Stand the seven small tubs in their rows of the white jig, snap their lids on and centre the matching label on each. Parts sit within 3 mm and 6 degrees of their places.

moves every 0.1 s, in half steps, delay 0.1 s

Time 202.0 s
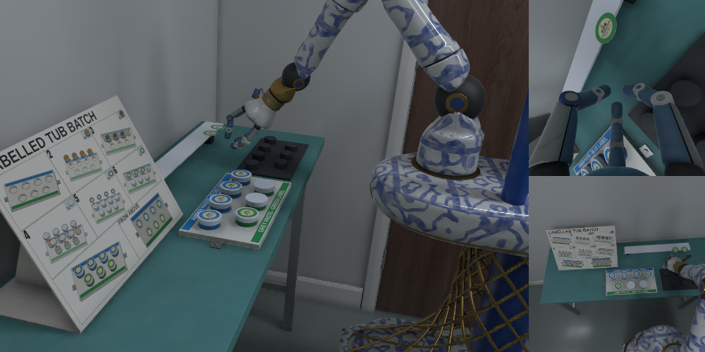C524 R485628602437576515574565482022t500481647i516509646m484510647e565511569

R486500578506502523500
R492500554506502519500
R495500529504500511500
hold
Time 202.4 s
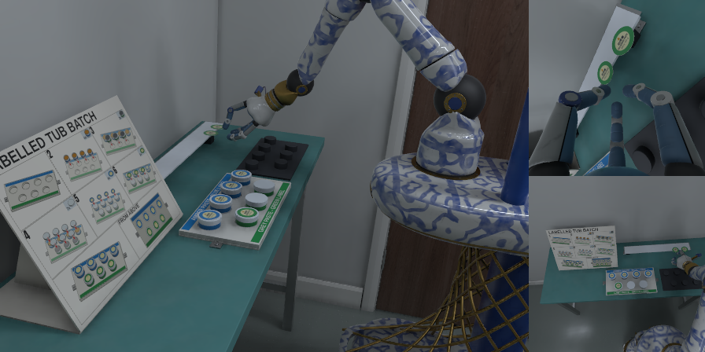C524 R482627617426565518563576485022t500481647i516509646m484510647e562517576

hold
hold
R486510503501500504500
R472518505501500508500
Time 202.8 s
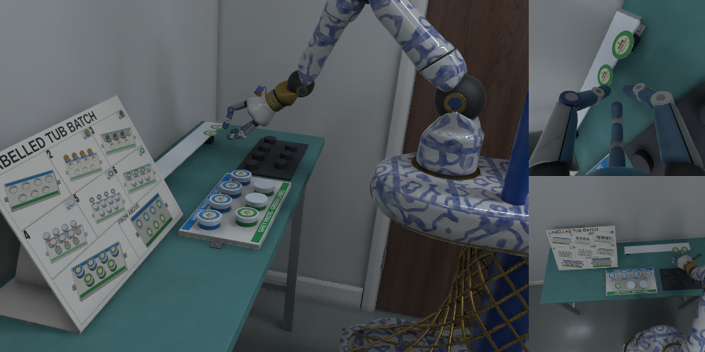C524 R482628617425564518562577485022t500481647i516509646m484510647e562518577

R467518506501502508500
R467514506501502508500t500504500i498499500m503498500e468528490
R472508505501500506500t500506500i496498500m505497500e473522489
R480502504t500506500i496498500
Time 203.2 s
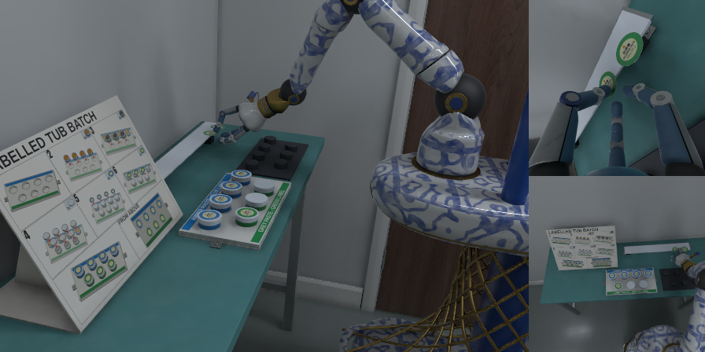C524 R475631619422560519558580486019t500483647i516509647m485509647e556524577

R491498504t500506500i496498500m505497500
R496498501t500506500i496498500m505497500
R498498500t500500499i496498500m505497500
R498498500t500499499i495498500m506496499
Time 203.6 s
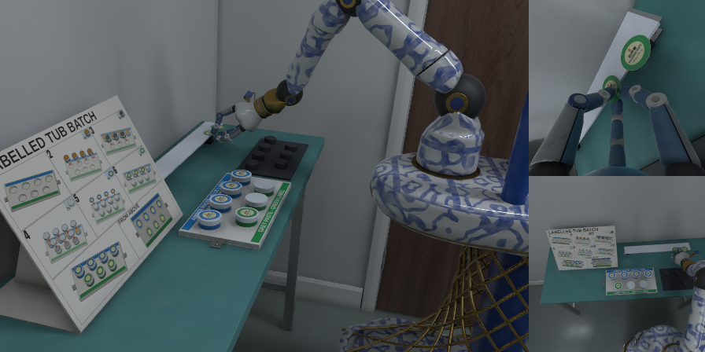C524 R473631619421559519557581486008t500489648i511506647m490506648e554525576

R496496501t500503499i498499499m503498498
Rt500515494i485491490m516490489
R496496503t500525485i474484477m528484476
R500492502t500530478i469481469m535480465
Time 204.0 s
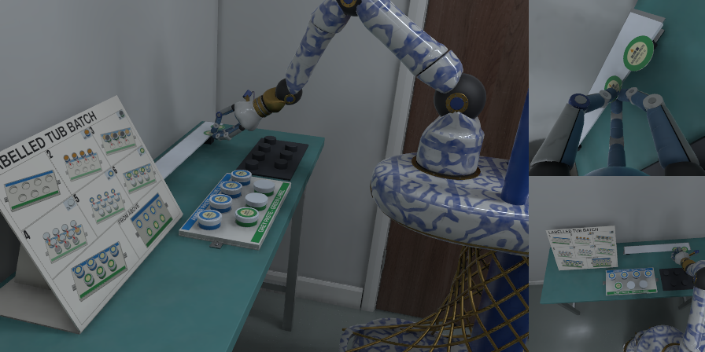C524 R472630619421559519557581486000t500492646i506504645m494504646e554525576

R502482502m532481468
R504470501i471482471
R506458501t500526480
R508448499t500526480i470479469m532478467
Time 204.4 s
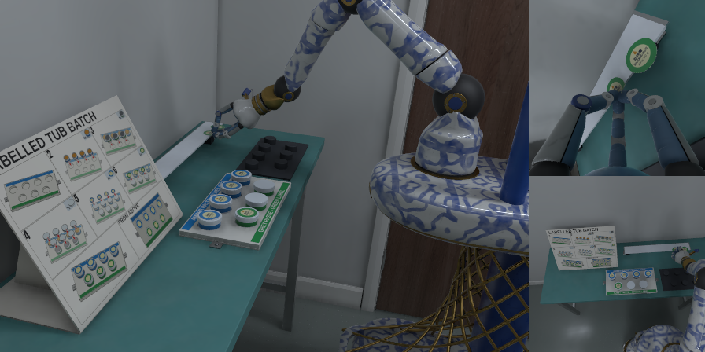C524 R471629619422560519558580485000t500497644i505508645m495507646e555524576

R516440497t500523482
R512464498
R504480501
hold
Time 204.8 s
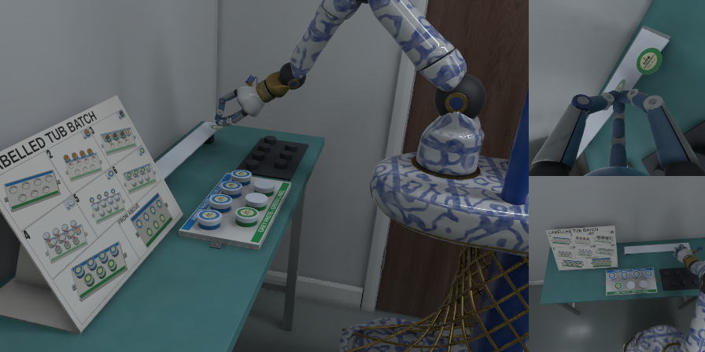C524 R474619619421559519557581486000t500497644i505507645m495507646e561517574

hold
hold
R509502460
R519504419
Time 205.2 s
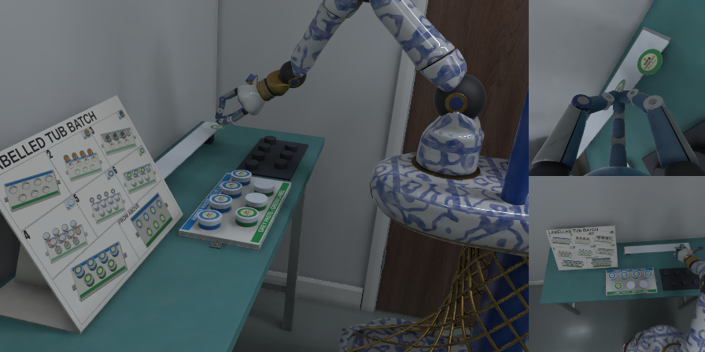C524 R474618618422559519557581486000t500497644i505507645m495507646e561517574

R522504402500500498500
R523506404499500494500e500480423
R524506402499500492500e500484413
R522504402499500492500e505484418
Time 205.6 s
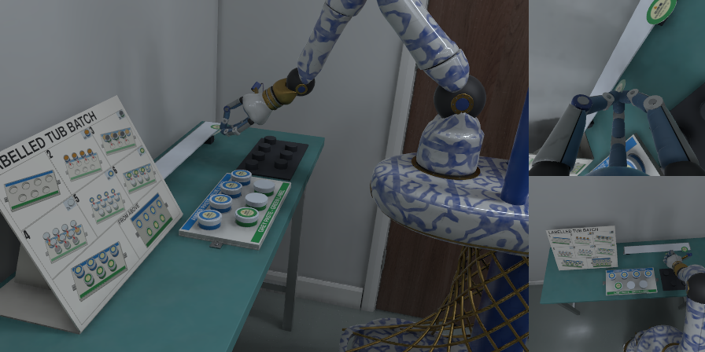C524 R479619597423561519559579486000t500497644i505507645m495507646e561512560

R523506404498500490500e509486419
R523506404498500490500e515490416
R522506402498500490500e519490419
R522504402496500491500e525490426
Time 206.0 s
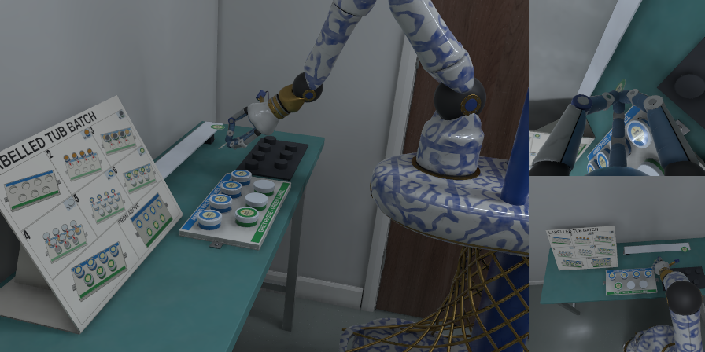C524 R484621576427566518564575485000t500497644i505507645m495507646e563509542

R523504404496500489500e529494425
R523506404498500488500e533496429
R523506404498500490500e536498430
R523504406498500490500e538502430
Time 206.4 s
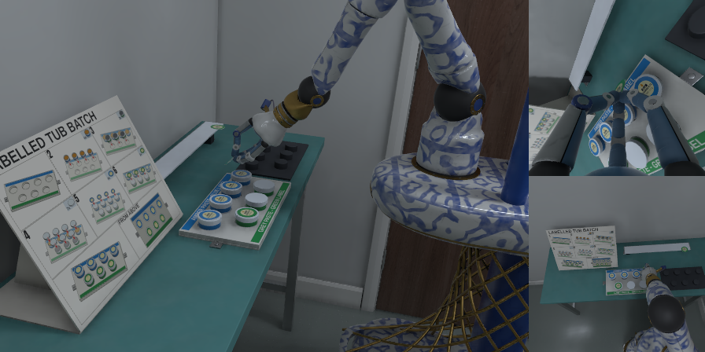C524 R490622554432572516570570483000t500497644i505507645m495507646e570507525

R523506406498500490500e539502436
R526508410498500490500
R535516426498500490500
R543524449499500492500
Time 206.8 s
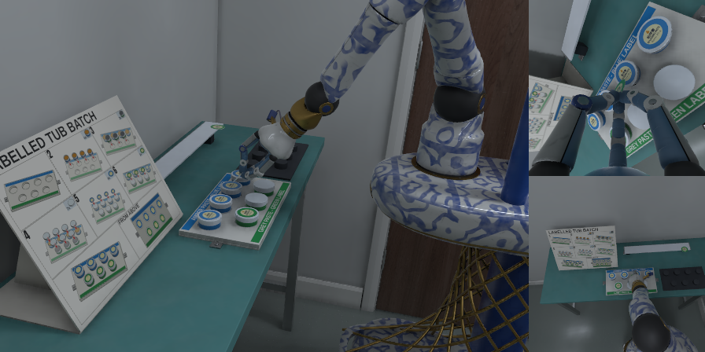C524 R496623534437576515574564482000t500497644i505507645m495507646e578508511

R539524470499500492500
R532520486498500490500
R517512495495500483500
R504506501493500473500
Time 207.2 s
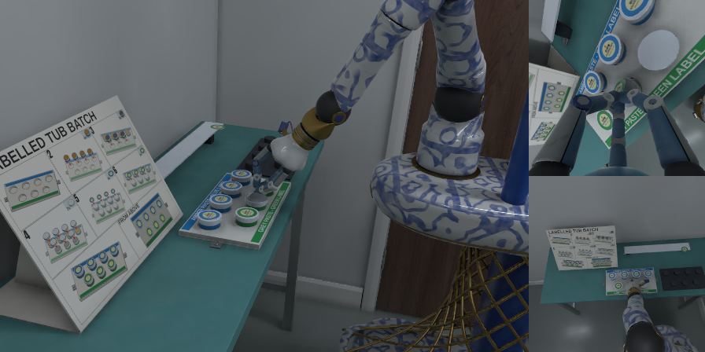C524 R504629528443581514579559481000t500497644i505507645m495507646e582509505

R496500503492500469500
R496498503491500465500
R496500503491498465500
R496500503491498465500
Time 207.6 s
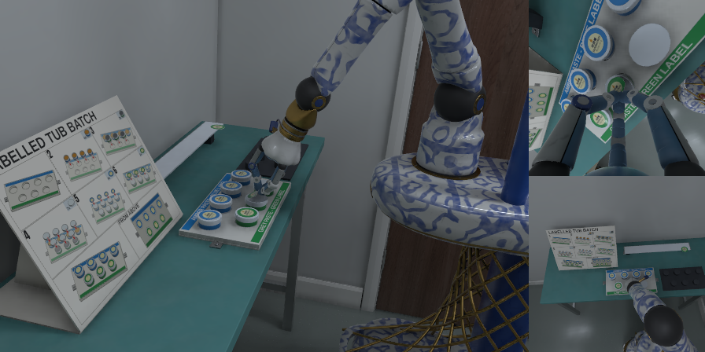C524 R504630528464593509590537478000t500497644i505507645m495507646e576505520

R496502501491500465500
R496502501490500467500
R496502501490500471500
R498502502494500477500
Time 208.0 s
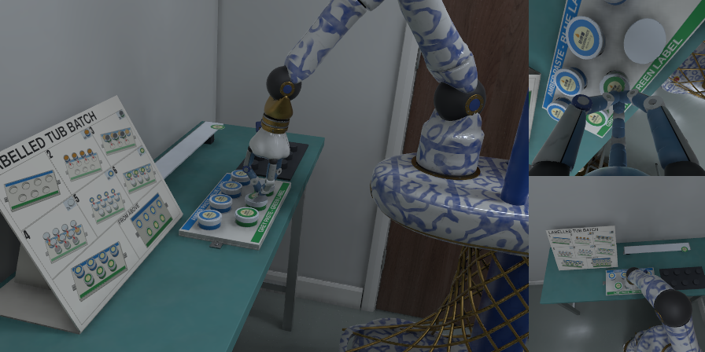C524 R504631528489599503596512476000t500497644i505507645m495507646e568507531

hold
R500500500497500496500
R500500500
hold
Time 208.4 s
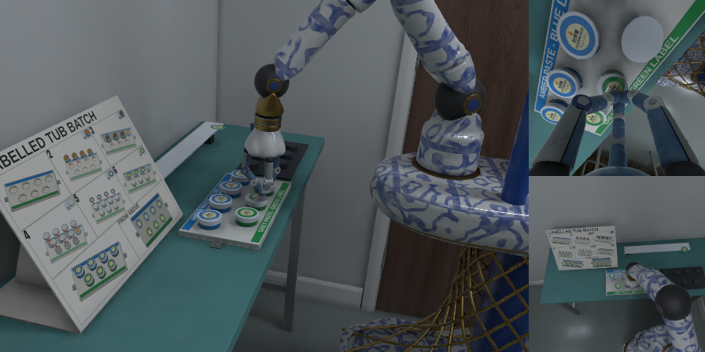C524 R505631528497600501597503476000t500497644i505507645m495507646e564509534

hold
hold
R495502497498496488500e481514518
R491506496496492476500
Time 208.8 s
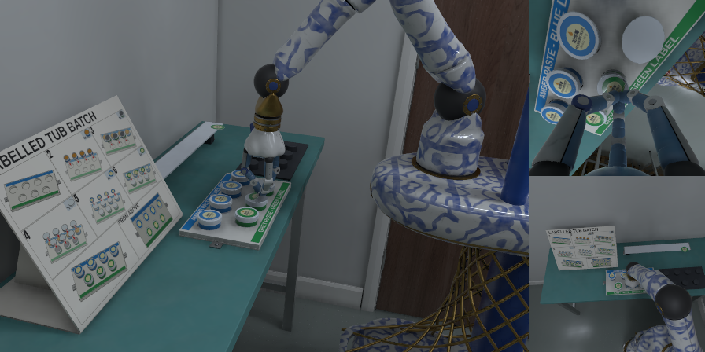C524 R505631527498600500597502477000t500497644i505507645m495507646e564510534

R490510500495494474500
R496510499495498474500
R498510500495500472500
R496510503493500475500
